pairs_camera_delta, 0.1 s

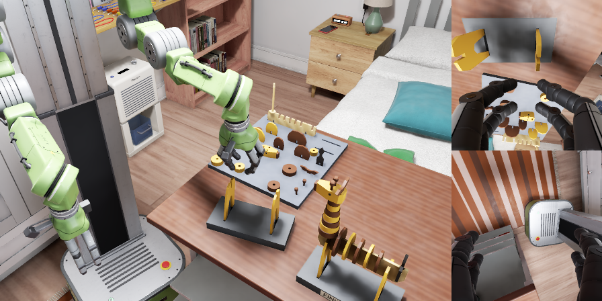R -366 224 970, -12 66 74, -62 -64 46, 126, tips 18 -74 147, 18 74 147, -18 74 147, -18 -74 147. L 44 33 1045, 11 64 76, -92 -23 33, 26, tips 18 21 147, 18 -21 147, -18 -21 147, -18 21 147. Base. Camera 855, -3 -79 -62

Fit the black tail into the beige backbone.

R: position x=+1 y=+0 z=+0 thumb thumb_x=+0 thumb_y=+0 thumb_z=+0 index index_x=+0 index_y=+0 index_z=+0 middle middle_x=+0 middle_y=+0 middle_z=+0 ring ring_x=+0 ring_y=+0 ring_z=+1 | L: position x=+46 y=-14 z=+31 rotation rx=-0.2 ry=+1.5 rz=+1.3 grip=+1 thumb thumb_x=+0 thumb_y=+0 thumb_z=+0 index index_x=+0 index_y=-1 index_z=+0 middle middle_x=+0 middle_y=-1 middle_z=+0 ring ring_x=+0 ring_y=+0 ring_z=+0 | base forward=+0 left=+0 turn_left=+0.0
